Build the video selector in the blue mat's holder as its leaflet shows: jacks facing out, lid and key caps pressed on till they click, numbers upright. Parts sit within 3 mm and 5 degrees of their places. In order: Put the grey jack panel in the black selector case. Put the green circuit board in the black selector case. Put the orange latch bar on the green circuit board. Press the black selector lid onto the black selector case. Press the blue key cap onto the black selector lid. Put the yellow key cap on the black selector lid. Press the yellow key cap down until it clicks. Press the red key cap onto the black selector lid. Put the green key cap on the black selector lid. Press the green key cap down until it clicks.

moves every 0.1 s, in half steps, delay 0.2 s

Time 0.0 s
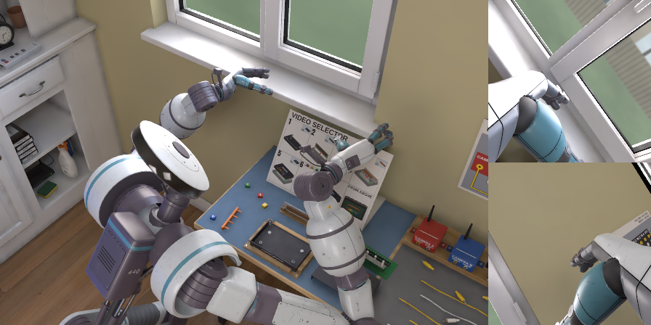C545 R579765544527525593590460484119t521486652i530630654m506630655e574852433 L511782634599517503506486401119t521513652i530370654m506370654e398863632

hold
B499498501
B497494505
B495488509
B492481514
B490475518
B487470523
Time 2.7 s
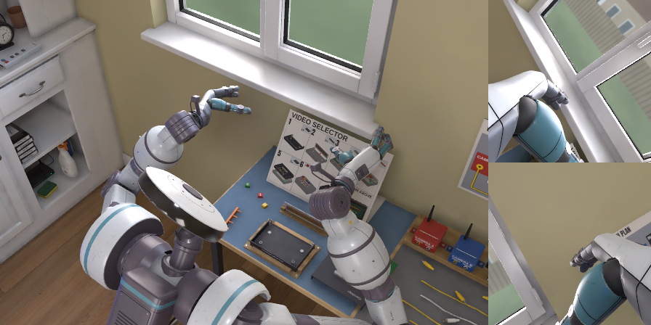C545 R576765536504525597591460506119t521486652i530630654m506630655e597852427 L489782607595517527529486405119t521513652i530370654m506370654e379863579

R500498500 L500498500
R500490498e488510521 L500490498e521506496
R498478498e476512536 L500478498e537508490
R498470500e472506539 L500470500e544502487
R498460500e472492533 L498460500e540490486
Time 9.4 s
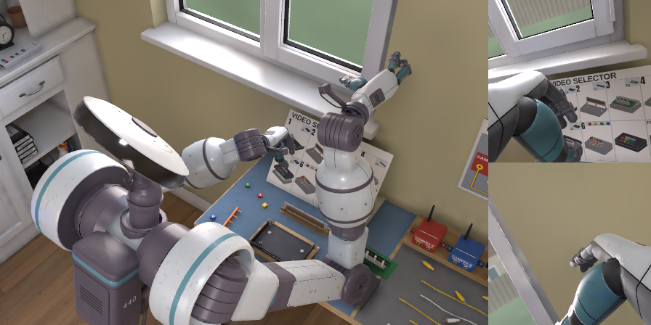C545 R575702536504525597591460507119t521486652i530630654m506630655e560811452 L530820571531594511472520406031t522470653i533418654m509418654e403828544

L553614459504528523500t500499500i500499500m500499500e526508487
L548604461504526521500e527506489
L542594466502522518500e527506489
L533578471502520516500e525504491
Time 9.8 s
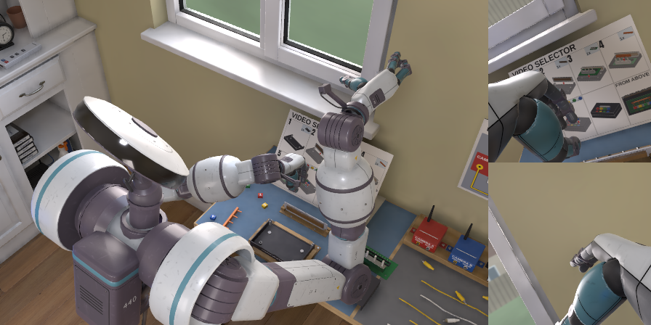C545 R576701536504525597591460507119t521486652i530630654m506630655e560811452 L539844563517598510452517414024t522464652i533419654m509419653e408829541

L528560479501516512500e521504492
L517548488e511504493
L509542493
L502526496
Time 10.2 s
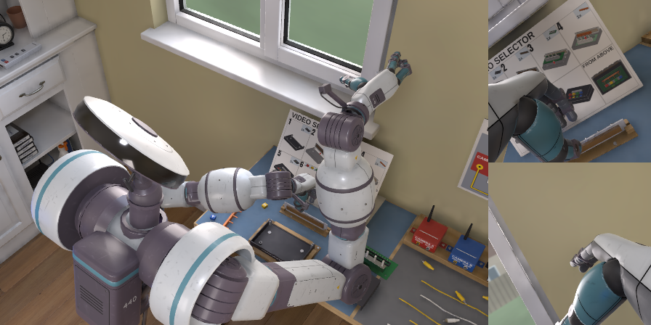C545 R576701536504525597591460507119t521486652i530630654m506630655e560811452 L545859558507599510440513421030t522468653i534416654m509417654e412830540

hold
hold
hold
L500502504
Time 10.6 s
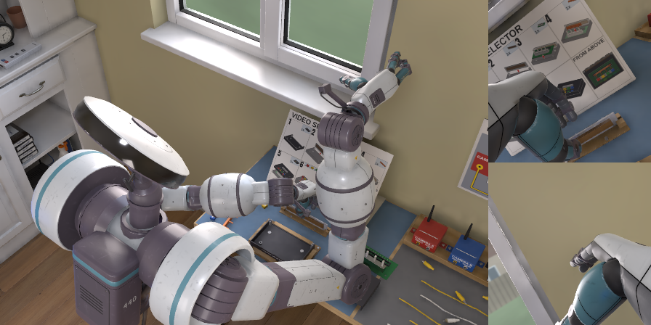C545 R576701536504525597591460507119t521486652i530630654m506630655e560811452 L546863557508599510440513421030t522468653i534416654m509417654e412831539

L498514516500500498500
L497528528498498498500
L495542524498498498500
L499544510
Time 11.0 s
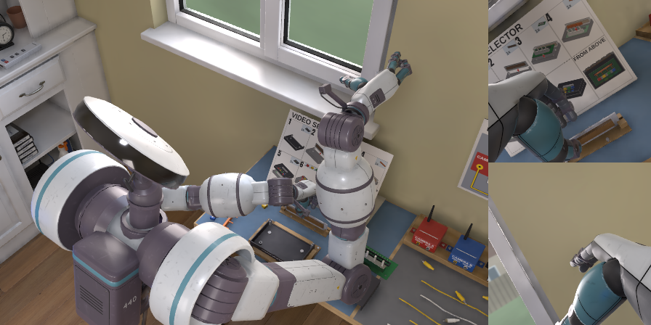C545 R576702536504525597591460507119t521486652i530630654m506630655e560811452 L545866560508599510440513421030t522468653i534416654m509417654e411831539

L500540500
L500528498
L500514500
hold
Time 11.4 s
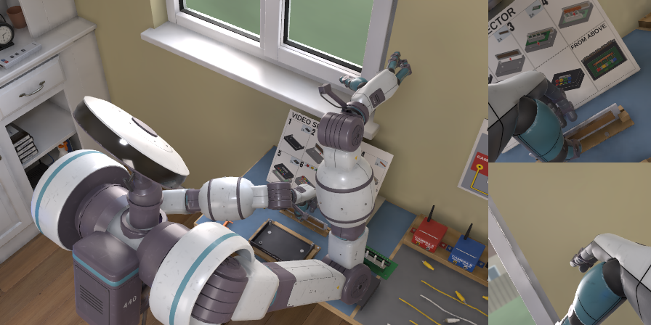C545 R576701536504525597591460507119t521486652i530630654m506630655e560811452 L545873561509599509441513420030t522468653i534416654m509417654e410833536

L500500500
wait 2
Lt500497500i500503500m500503500
Lt500495500i500504500m500504500
Li500504500m500504500
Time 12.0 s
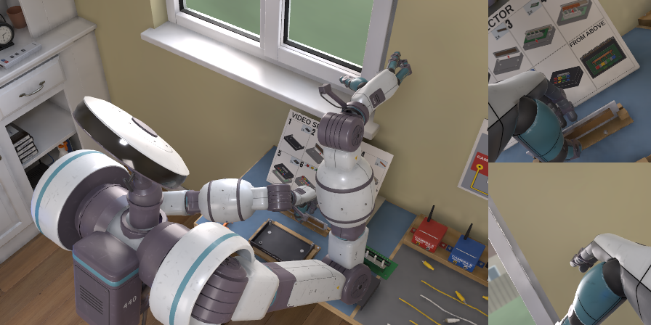C545 R576702536504525597591460507119t521486652i530630654m506630655e560811452 L545874561509599509441513420029t522467653i534417654m509417654e410834536

Lt500496500i500504500m500504500
Lt500496500i500504500m500504500
Lt500496500i500504500m500504500
Lt500496500i500505500m500504500
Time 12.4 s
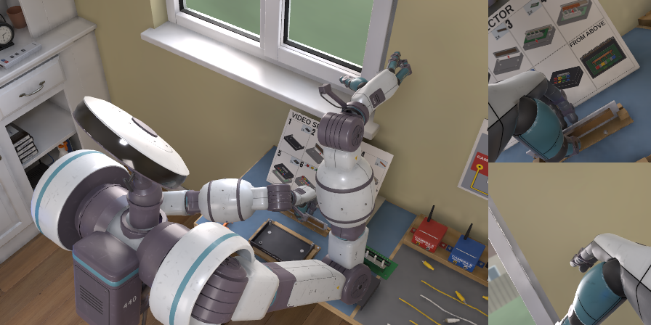C545 R576702536504525597591460507119t521486652i530630654m506630655e560811452 L545874561509599509441513420019t522462653i534422654m509423654e410833536

Lt500496500i500505500m500504500
Lt499496500i500505500m500504500
Lt499496500i500505500m500504500
Lt500496500i500505500m500504500
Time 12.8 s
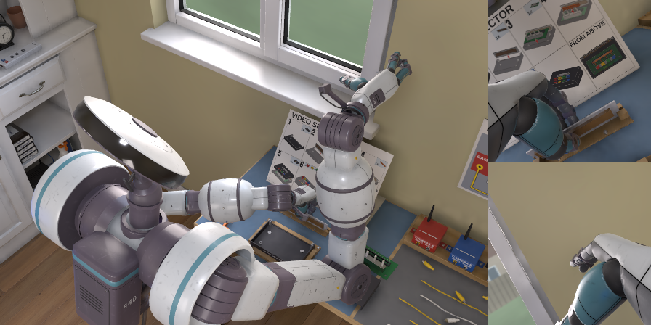C545 R576701536504525597591460507119t521486652i530630654m506630655e560811452 L545874561509599509441513420008t522457653i534428655m509428654e410833536

Lt500501500i500500499m500505500
Lt500496499i499502499m500501499
Lt501490497i499504498m500502498
Lt501485495i499506498m500504497
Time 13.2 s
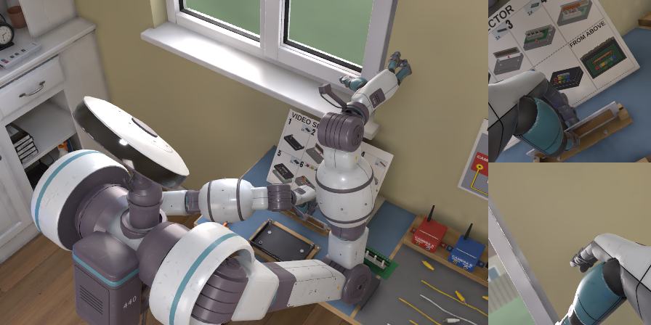C545 R576701536504525597591460507119t521486652i530630654m506630655e560811452 L545874561509599509441513420006t521457654i534430654m509431655e410833536

Li499506498
L500488500i499507498m499506498
L500464502t501487496e502488514
L496434500e502482522
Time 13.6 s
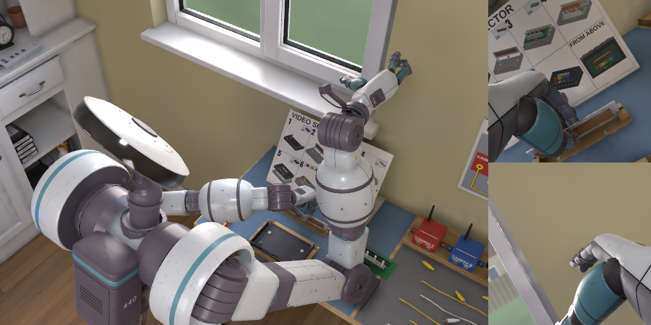C545 R576702536504525597591460507119t521486652i530630654m506630655e560811452 L545874561509599509441513420003t522454653i534430654m509430654e410833536

L490410495e501478524
L473430473496500502500e491490513
L455476449494498503500e470508495
L443518430493498505500e460524480
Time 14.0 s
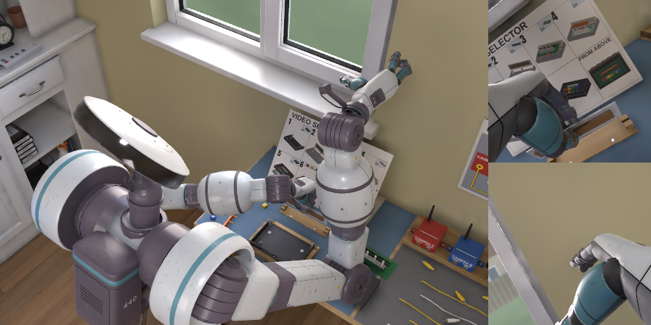C545 R576701536504525597591460507119t521486652i530630654m506630655e560811452 L543859559509599509441513421003t521454653i534431654m508430654e409830540

L450522426494498503500e464524476
L464514440496500504500
L477520455
L487522472
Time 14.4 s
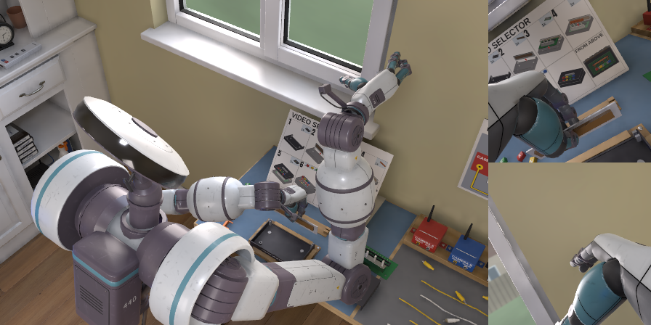C545 R575701536504525597591460507119t521486652i530630654m506630655e560811452 L533862546507600505441509420003t521454653i534431654m508430654e402834536

L495514487498500502500
L500502498
hold
hold
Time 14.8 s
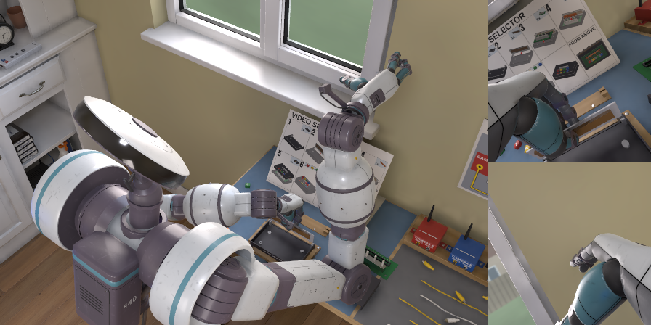C545 R576701536504525597591460507119t521486652i530630654m506630655e560811452 L531865542506600504441507420003t521454653i534431654m508430654e401836535

L500502500500498500500
L500504498502498500500
L500506498502498500500
L500508498
L500510500
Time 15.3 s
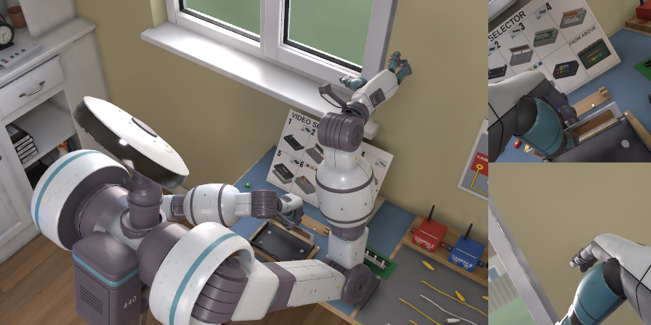C545 R576701536504525597591460507119t521486652i530630654m506630655e560811452 L531866542506600505442507419003t521454653i534431654m508430654e401836534

L500514500
L500512500
L500512498
L500512498
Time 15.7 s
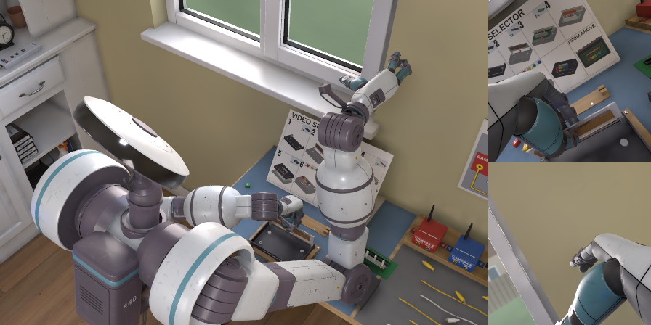C545 R576701536504525597591460507119t521486652i530630654m506630655e560811452 L531868542506600505442507419003t521454653i534431654m508430654e401837533

L500512500
L500512500
L500512500
L500512500
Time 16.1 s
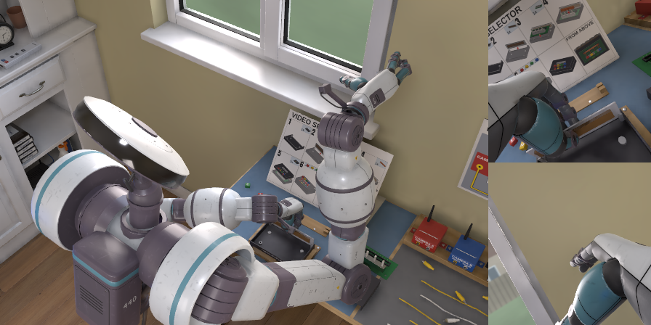C545 R576702536504525597591460507119t521486652i530630654m506630655e560811452 L532870542506600505442507419003t521454653i534431654m508430654e400837532

L500510500
L500508500
hold
hold
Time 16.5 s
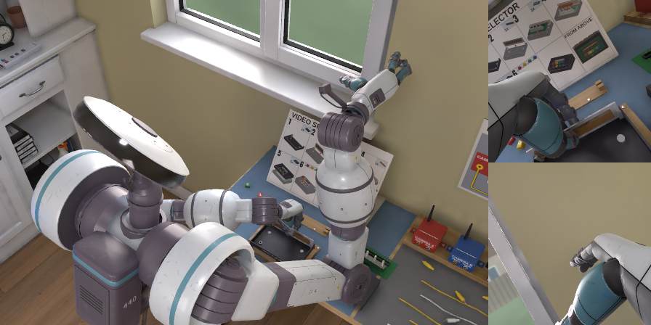C545 R576701536504525597591460507119t521486652i530630654m506630655e560811452 L531873542506600505442507419003t521454653i534431654m508430654e400838532

hold
Lt501493498i499503499m500503498
Lt500501500i500501500m500501500
Li500499500m500499500
Li500499500
L500502500t500500499i500499500m500499500
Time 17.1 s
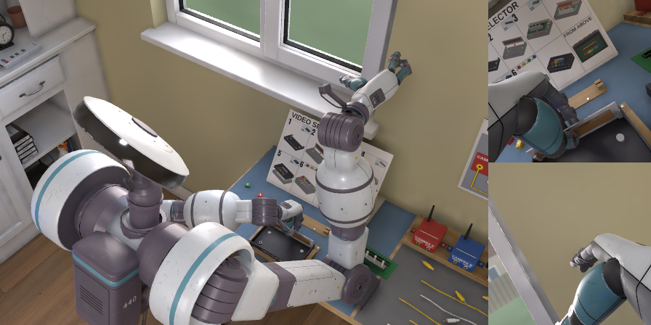C545 R576701536504525597591460507119t521486652i530630654m506630655e560811452 L531873542506600505442508419005t521456653i534430655m508430655e400838532

Lt500501500i500498500m500498500
Lt500505500i500494500m500494500
Lt500509500i500491500m500491500
Li500491500m500491500
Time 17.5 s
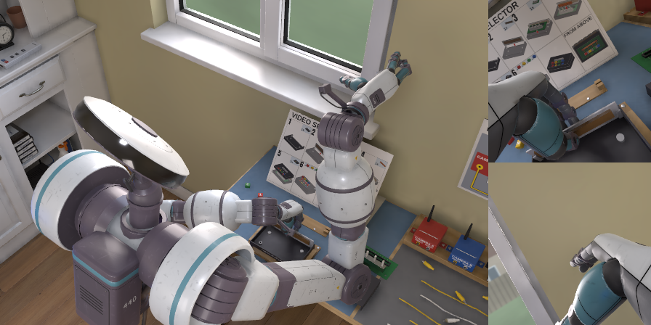C545 R576702536504525597591460507119t521486652i530630654m506630655e560811452 L531873542506600505442507419008t521457653i534428655m508428655e400838532

hold
hold
hold
L502488500
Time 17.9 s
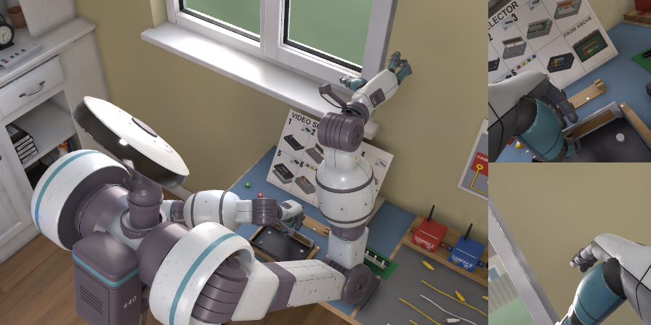C545 R576701536504525597591460507119t521486652i530630654m506630655e560811452 L531873542506600505442507419026t521465653i534419655m508418655e400838532

L504466498e511490513
L525450493502500496500
L556452482503502488500m501500500
L588470467506504481500
